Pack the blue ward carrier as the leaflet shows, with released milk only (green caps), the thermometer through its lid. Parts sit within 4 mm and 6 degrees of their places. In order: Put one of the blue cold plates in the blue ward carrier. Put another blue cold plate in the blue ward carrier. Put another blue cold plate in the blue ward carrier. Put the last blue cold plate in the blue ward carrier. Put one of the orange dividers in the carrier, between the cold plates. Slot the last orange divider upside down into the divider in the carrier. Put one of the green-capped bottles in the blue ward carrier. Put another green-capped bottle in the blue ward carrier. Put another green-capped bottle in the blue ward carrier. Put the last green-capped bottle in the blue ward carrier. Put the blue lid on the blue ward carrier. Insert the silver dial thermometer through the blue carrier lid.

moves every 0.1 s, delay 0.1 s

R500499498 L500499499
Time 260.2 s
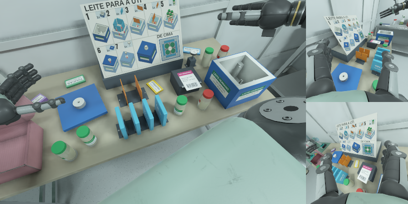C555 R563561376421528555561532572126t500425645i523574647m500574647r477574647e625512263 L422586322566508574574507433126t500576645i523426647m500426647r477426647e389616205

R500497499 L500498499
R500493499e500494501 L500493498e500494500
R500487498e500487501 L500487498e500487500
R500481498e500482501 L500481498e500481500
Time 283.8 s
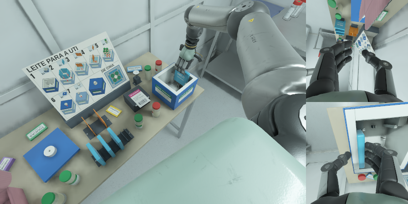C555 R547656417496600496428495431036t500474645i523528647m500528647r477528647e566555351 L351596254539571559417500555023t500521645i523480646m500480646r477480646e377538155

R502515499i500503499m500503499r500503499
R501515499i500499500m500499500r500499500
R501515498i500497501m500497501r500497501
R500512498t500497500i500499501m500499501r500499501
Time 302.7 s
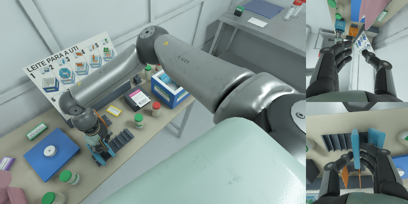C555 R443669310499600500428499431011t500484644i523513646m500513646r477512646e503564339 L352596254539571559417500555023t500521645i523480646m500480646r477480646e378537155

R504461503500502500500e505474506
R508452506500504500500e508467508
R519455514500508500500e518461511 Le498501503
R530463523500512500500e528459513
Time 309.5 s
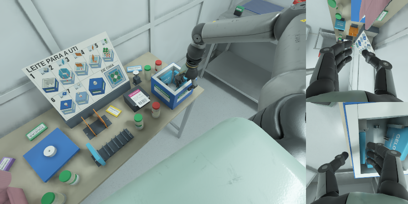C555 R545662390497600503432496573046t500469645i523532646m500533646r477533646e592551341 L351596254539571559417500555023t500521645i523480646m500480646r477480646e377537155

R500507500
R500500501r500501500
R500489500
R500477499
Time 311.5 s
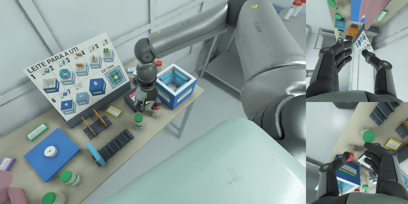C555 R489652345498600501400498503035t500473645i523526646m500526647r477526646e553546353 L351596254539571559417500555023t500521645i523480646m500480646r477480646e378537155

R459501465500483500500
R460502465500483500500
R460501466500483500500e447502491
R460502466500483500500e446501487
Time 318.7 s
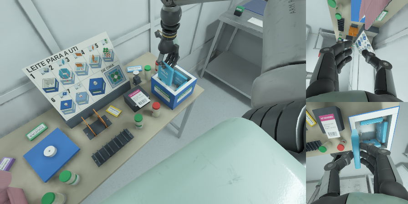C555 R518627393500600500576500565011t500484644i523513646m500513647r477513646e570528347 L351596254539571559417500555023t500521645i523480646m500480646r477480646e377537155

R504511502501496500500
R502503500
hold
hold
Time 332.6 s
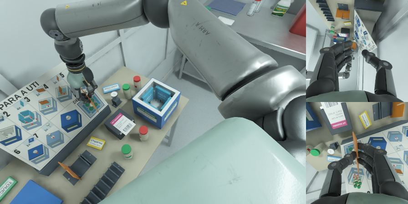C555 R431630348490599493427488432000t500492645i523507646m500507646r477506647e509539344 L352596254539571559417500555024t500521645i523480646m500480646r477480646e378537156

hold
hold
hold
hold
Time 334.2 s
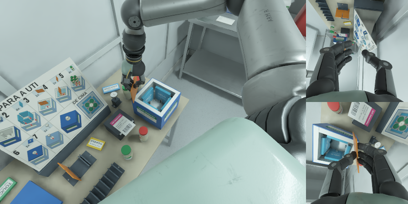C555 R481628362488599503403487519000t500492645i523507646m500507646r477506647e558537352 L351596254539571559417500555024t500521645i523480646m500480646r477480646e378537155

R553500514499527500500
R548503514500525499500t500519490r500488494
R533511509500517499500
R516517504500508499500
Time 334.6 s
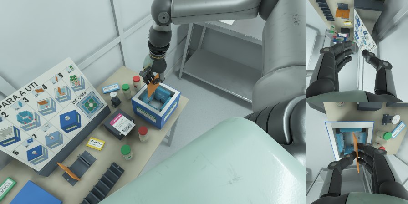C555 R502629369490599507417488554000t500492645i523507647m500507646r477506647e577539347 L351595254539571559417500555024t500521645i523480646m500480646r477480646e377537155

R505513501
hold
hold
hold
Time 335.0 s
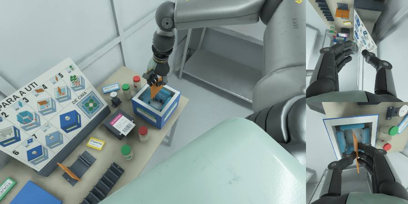C555 R504633369491599507419488557000t500492645i523507647m500507646r477506647e580542347 L351595254539571559417500555024t500521645i523480646m500480646r477480646e378537155

hold
R502499499
R501504500501500501500
R500513500501499502500
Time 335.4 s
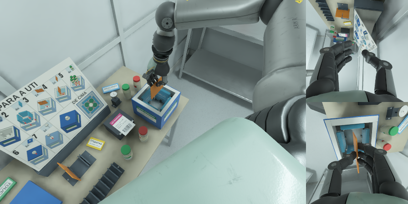C555 R504633369491599507419488557000t500492645i523507647m500507646r477506647e579542347 L351595254539571559417500555024t500521645i523480646m500480646r477480646e377537155

R501522500500498502500e500507501
R501529500i500487494e496509503
R501533500e494513503 Le498501503
R502535499501500501500e493514503
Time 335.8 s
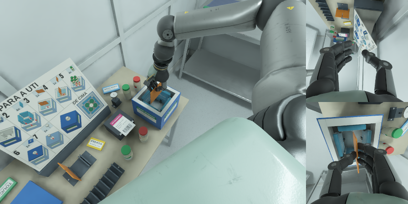C555 R504645369489599507418486556000t500492645i523507647m500507646r477506647e579546347 L351597254539571559417500555024t500521645i523480646m500480646r477480646e377538155

R502535499e494517502
R501532500e491515503
R502533499
R501530500
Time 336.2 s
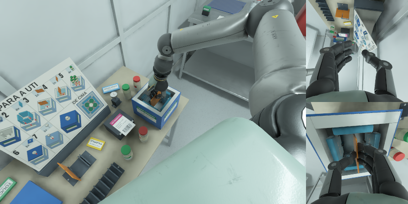C555 R504659369488599508418486556000t500492645i523507646m500507646r477506647e577552349 L351596254539571559417500555024t500521645i523480646m500480646r477480646e377538155

R502528499
R501521499
R501512499
R501504499
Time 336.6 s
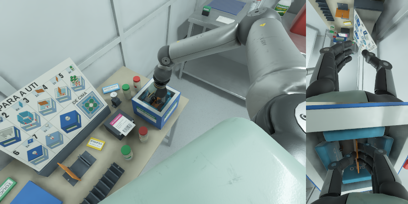C555 R504671369488599508418486556000t500492645i523507646m500507646r477506647e574558349 L351596254539571559417500555024t500521645i523480646m500480646r477480646e377537155

hold
hold
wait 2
R501490500
R501480500
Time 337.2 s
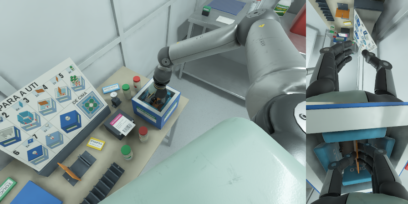C555 R504671369488599508418485556000t500492645i523507646m500507646r477506647e574558349 L351596254539571559417500555024t500521645i523480646m500480646r477480646e377537155

R501474500
R501472499
R501471499e503484500
R501471500
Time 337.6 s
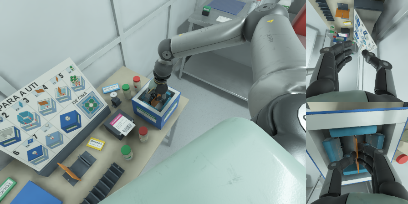C555 R504661369488599508418485556000t500492645i523507646m500507646r477506647e577554348 L351596254539571559417500555024t500521645i523480646m500480646r477480646e377537155

R501471500
R501472499
R501471500
R502471500
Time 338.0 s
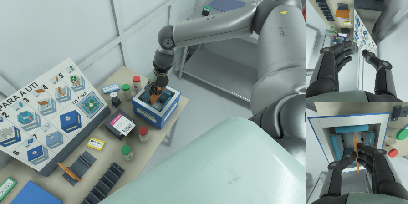C555 R504649369488599508418485556000t500492645i523507646m500507646r477506647e579548348 L351596254539571559417500555024t500521645i523480646m500480646r477480646e377537155

R501473500
R501478499
R501487499
hold
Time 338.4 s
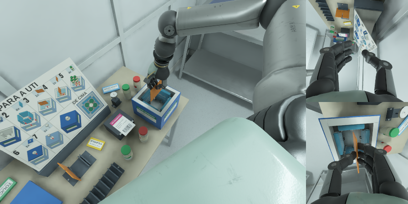C555 R504638369488599508418485556000t500492645i523507646m500507646r477506647e581544347 L351596254539571559417500555024t500521645i523480646m500480646r477480646e377537155

hold
hold
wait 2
R501508499499500499500
R501518499
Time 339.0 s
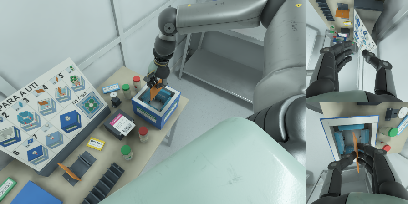C555 R504637369488599508418485556000t500492645i523507646m500507646r477506647e581544347 L351596254539571559417500555024t500521645i523480646m500480646r477480646e377537155

R501526500e493508503
R501529501e492509503 Le499500501
R501530500
R501531499
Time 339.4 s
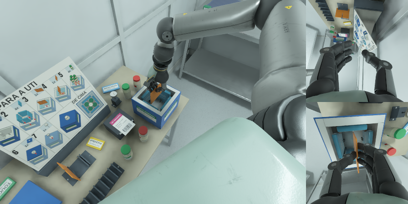C555 R504648370489599507418487556000t500492645i523507646m500507646r477506647e577548348 L351595254539571559417500555024t500521645i523480646m500480646r477480646e378537155

R502532499
R502530499
R502529499
R501526499
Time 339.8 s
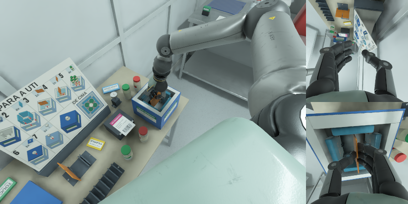C555 R504661369489599507418487556000t500492645i523507646m500507646r477506647e575554349 L351596254539571559417500555024t500521645i523480646m500480646r477480646e377537155

R501521499e491509502
R501515499m500490495r500489495e492504502
R501507500e496502501
hold
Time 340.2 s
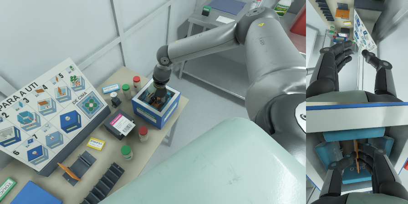C555 R504671369489599507418487556000t500492645i523507646m500507646r477506647e572558350 L351596254539571559417500555024t500521645i523480646m500480646r477480646e377537155

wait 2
Rt500510496i500493497m500495498r500494498
Rt500499500i500499500m500499500r500499500
Ri500501500m500501500r500501500
R502501499
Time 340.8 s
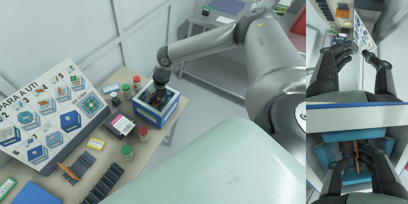C555 R504671370489599507418487556000t500490645i523508647m500508646r477507647e572558350 L351596254539571559417500555024t500521645i523480646m500480646r477480646e377537155

Rt500500499i500501500m500501500r500501500
Rt500499500i500501500m500501500r500501500
Rt500495500i500505500m500505500r500505500
Rt500492500i500507499m500508500r500508499
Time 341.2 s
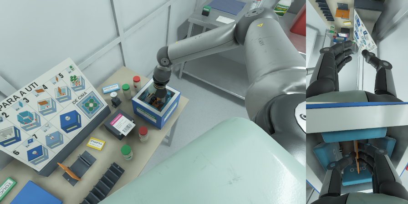C555 R504671369489599507418487556002t500489645i523509647m500509646r477508647e572558350 L351596254539571559417500555024t500521645i523480646m500480646r477480646e377537155

Rt500494500i500506500
Rm500503501r500504500
hold
hold
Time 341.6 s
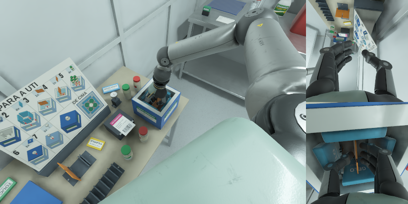C555 R504671369489599507418487556015t500483645i523515647m500516646r477515646e572558350 L351596254539571559417500555024t500521645i523480646m500480646r477480646e378537155

R501493500 Lt500499500
R501482500 Lt500496499i500502500m500502500r500502500
R501470500 Lt500499500i500501500m500501500r500501500
R501461500 Lt500496499i500502500m500502500r500502500
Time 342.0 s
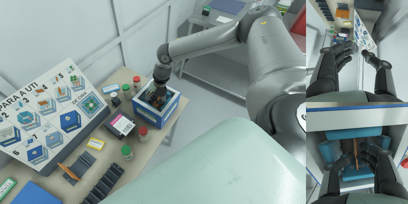C555 R504666369489599507418487556015t500483645i523516647m500515647r477516647e573556349 L351596254539571559417500555021t500520644i523481646m500481646r477481646e378537155

R498458497498498502500t500498500i500503500m500503500r500502500 Lt500501500i500500501m500500501r500500501
R493458491495493505500 Li500500501m500500501r500500501
R488465484492487509500i500502500r500502500e510486495 Lt500502501
R480474478490480514500
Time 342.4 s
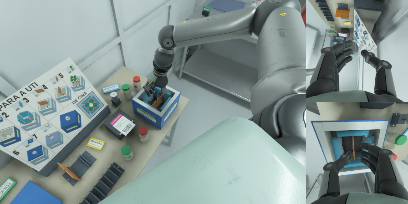C555 R501649367483599502415485550019t500481645i523518647m500518647r477517647e579550348 L351596254539571559417500555021t500520644i523481647m500481647r477481647e377537155

R477480475489477517500 Li500500499m500500499r500500499
R478478475490476519500
R480474477491476521500
R482471478493476523500
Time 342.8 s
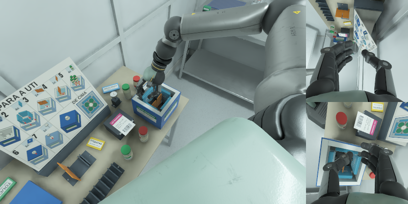C555 R491638356462590478408467523020t500481645i523518647m500518647r477518647e584548346 L351595254539571559417500555022t500521645i523481646m500481646r477481646e377537155

R485469480496477524500
R488466483497478525500
R491465484499479525500e509498495
R493463486500480526500
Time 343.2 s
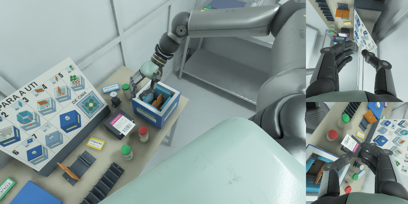C555 R484622346443569456426434492020t500481645i523518647m500518647r477518647e590549342 L351595254539571559417500555022t500521645i523481646m500481646r477481646e377537155

R495467488500483523500
R498476491500488517500
R500485495501493510500
R501494498500497504500
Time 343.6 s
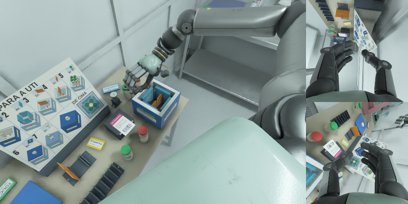C555 R482612342437555445447418479020t500481645i523518647m500518647r477518647e592549341 L351596254539571559417500555022t500521645i523481646m500481646r477481646e377537155

hold
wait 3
R501500499 L502499499
R500500499
hold
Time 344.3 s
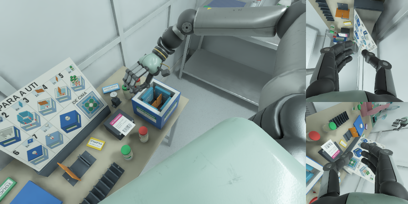C555 R482611342437553444449417479020t500481645i523518647m500518647r477518647e593549341 L351596254539571559417500555022t500521645i523481646m500481646r477481646e377537155

hold
hold
B501496502
B502484507
B504468515
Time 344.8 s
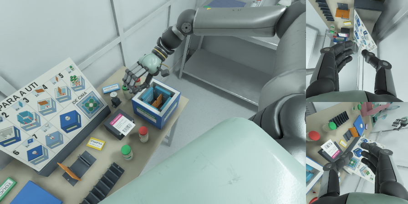C555 R482611343437554444448417479020t500481645i523518647m500518647r477518647e594549343 L351596254539571559417500555022t500521645i523481646m500481646r477481646e380537156

R506500503500500501500 L507497503 B506455521
B507449523
B507450522
B506458520
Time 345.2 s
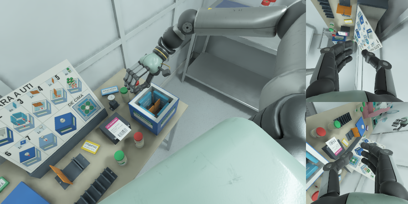C555 R482611343437553444449417478020t500481645i523518647m500518647r477518647e594549342 L352595255539571559417500555022t500521645i523481646m500481646r477481646e378537156

B503473514
B501488506
hold
hold
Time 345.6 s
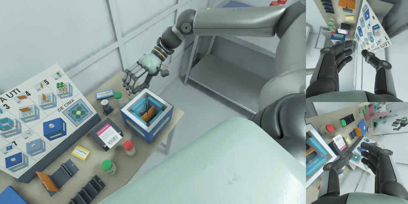C555 R480611341436553444449416479020t500481645i523518647m500518647r477518647e590549339 L350595253539571558417500555022t500521645i523481646m500481646r477481646e375537153

hold
hold
R506501503
hold
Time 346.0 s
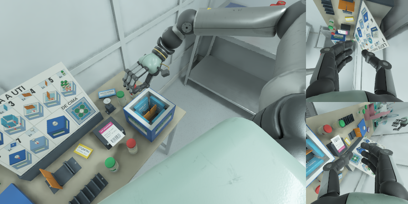C555 R482611343437554444449417478020t500481645i523518647m500518647r477518647e594549342 L352596254539571559417500555022t500521645i523481646m500481646r477481646e379537156

hold
hold
hold
L502507505502500502500
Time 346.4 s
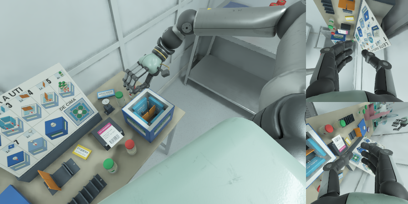C555 R481611342437553444449417479020t500481645i523518647m500518647r477518647e592549341 L351595254539571559417500555022t500521645i523481646m500481646r477481646e377537155

R502500500 L506516515503501504500
L510526524505501506500
L511533529507501507500
L512535532508501508500
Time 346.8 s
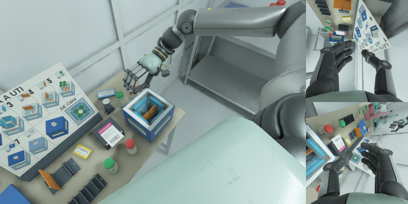C555 R482611342437553444449417478020t500481645i523518647m500518647r477518647e593549341 L353604262535570562418492556022t500521645i523481646m500481646r477481646e376540156

L513536533509500509500
L516536534510498508500
L518535534510497507500
L522532535511496507500
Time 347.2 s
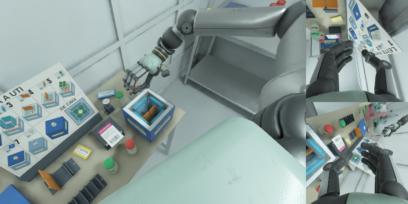C555 R482611342437553444449417478020t500481645i523518647m500518647r477518647e593549341 L358618274529566570419477555022t500521645i523481646m500481646r477481646e374545159

L526531535513494506500
L531528533514489503500
L535525530515485500500
L536521522515479496500
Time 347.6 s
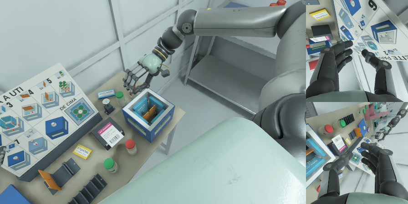C555 R482611342437553444449417478020t500481645i523518647m500518647r477518647e593549341 L369632290517554583417463541022t500521645i523481646m500481646r477481646e370555165

L535519512513474493500
L531517498509472489500
L526517487506472487500
L521519477502472485500
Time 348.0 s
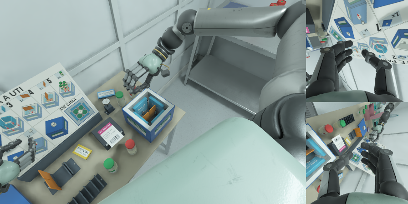C555 R482611342437553444449417478020t500481645i523518647m500518647r477518647e593549341 L382640296490538592406467504022t500521645i523481646m500481646r477481646e370570169

L519521470499473484500
L519522464496474483500
L519524460494476483500e513529501
L520524458493477483500
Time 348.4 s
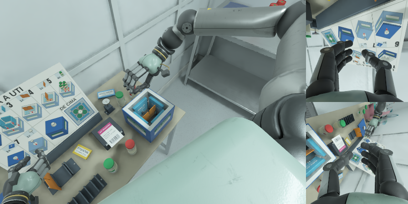C555 R482611342437553444449417478020t500481645i523518647m500518647r477518647e592549341 L390649284464545582407489466022t500521645i523481646m500481646r477481646e375584170

L519524459493479484500
L518527461492481484500
L514528466493483486500
L506525480495488491500
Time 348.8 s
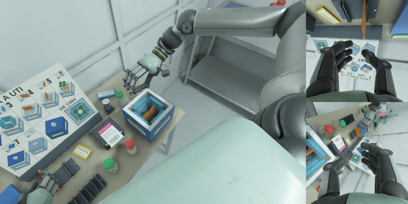C555 R481611342437553444449417479020t500481645i523518647m500518647r477518647e592549341 L398660266455563563421505439022t500521645i523481646m500481646r477481646e381594169

L500521494498494496500
L498512501
L499504500500500499500
hold
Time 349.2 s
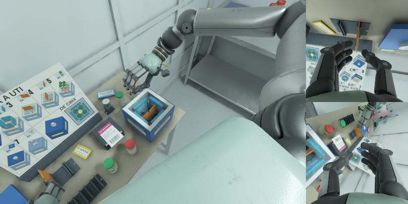C555 R481611342437553444449417479020t500481645i523518647m500518647r477518647e592549341 L399669261454570555430509430022t500521645i523481646m500481646r477481646e383598169

hold
hold
hold
L498504505
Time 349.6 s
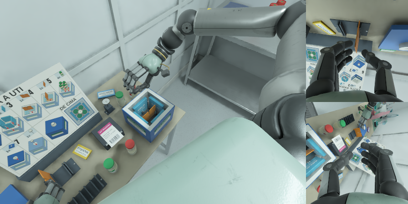C555 R481611342437553444449417478020t500481645i523518647m500518647r477518647e592549341 L399670261454570555429509430022t500521645i523481646m500481646r477481646e383597169

L496510509499501501500
L494513511
L493513510
L493512508
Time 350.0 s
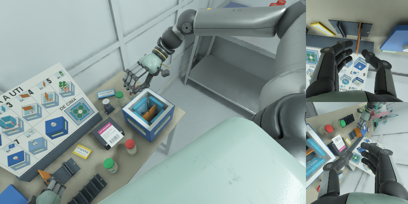C555 R481611342437553444449417479020t500481645i523518647m500518647r477518647e592549341 L397673264454570555429508430022t500521645i523481646m500481646r477481646e383599171

L494510507t500498500i500501500m500501500r500501500
Lt500495500i500504500m500504500r500504500
Lt500495500
L500499499t500495500i500504500m500504500r500504500
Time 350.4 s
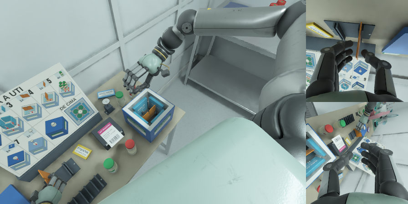C555 R481611342437553444449417478020t500481645i523518647m500518647r477518647e592549341 L395678268454570555429508430019t500519645i523482646m500482646r477482646e382599173

Lt500495500i500504500m500504500r500504500
Lt500495500i500504500m500504500r500504500
Lt500495500i500504500m500504500r500504500
L501500499t500495500i500504500m500504500r500504500
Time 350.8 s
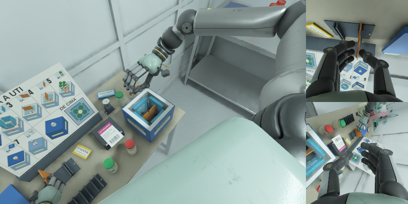C555 R481611342437553444449417478020t500481645i523518647m500518647r477518647e592549341 L395678268454570555429508430009t500514645i523487646m500487646r477487646e382599173

Lt500495500i500504500m500504500r500504500
Lt500495500i500505500m500505500r500505500
L501497499t500499500i500505500m500505500r500505500
L501487499t500498499i500501500m500501500r500501500
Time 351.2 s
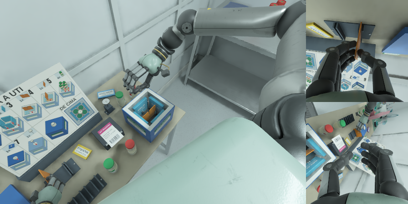C555 R481611342437553444449417479020t500481645i523518647m500518647r477518647e592549341 L395678268454570555429508430001t500509645i523491647m500491647r477491647e382599173

L500476499t500490495i500503498m500503498r500503498e491488499
L501464501502500499500t500482490i500506496m500506496r500507496
L504457505504500498500t500478488i500510495m500510495r500510495
L510459516511499496500
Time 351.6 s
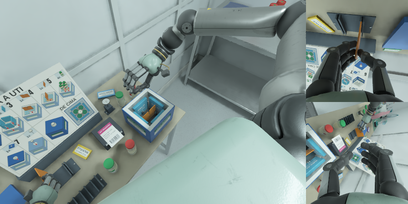C555 R481611342437553444449417479020t500481645i523518647m500518647r477518647e592549341 L395668268455570555429509431000t500508645i523492646m500492646r477492647e380595172

L516468528518498493500
L522480538524497489500t500481490
L526490543528497486500
L529495543530498484500
